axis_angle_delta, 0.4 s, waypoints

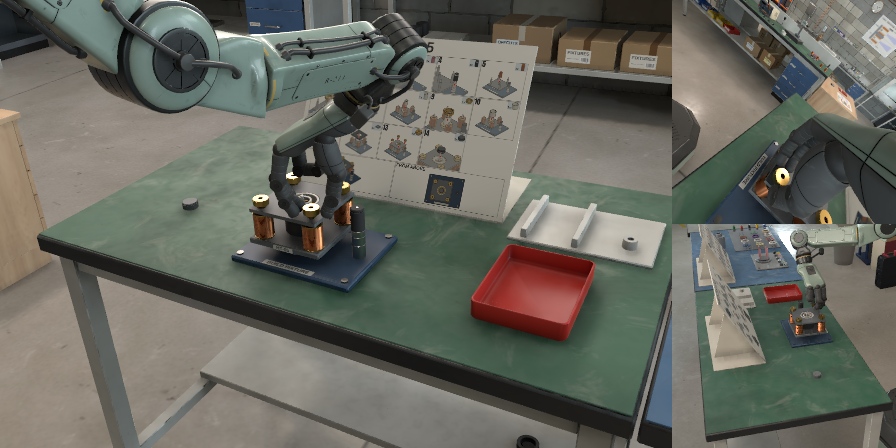R 614 94 113, 0 0 -100, -41 91 0, 30, tips 20 32 149, 30 80 150, 8 81 150, -13 49 80. Base. Camera 18 -589 565, 60 64 -47, 71 -71 -5

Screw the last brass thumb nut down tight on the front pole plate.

position: 0.0 0.0 0.0; rotation: -0.84 0.54 -0.08 0.4; gripper: 3.0; thumb: 0.0 0.0 0.0; index: 0.0 0.2 0.0; middle: 0.0 0.1 0.0; ring: 0.0 0.0 -0.1
base: 0.0 0.0 0.0
